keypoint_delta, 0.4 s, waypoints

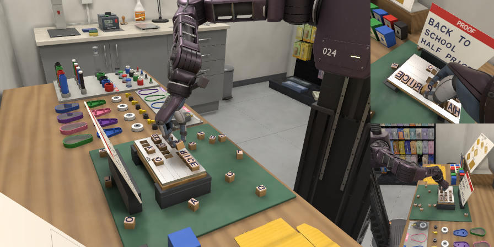R -20 384 642, 31 94 -13, -86 22 -46, 8, tips 13 25 105, 13 52 106, 5 38 53, -8 36 47, -18 35 43. Base. Camera 491, 0 46 89, 100 0 0

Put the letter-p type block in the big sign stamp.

R502512499494501496507497503t501515495i502485495m500500500r500500500l500500500 B500500500
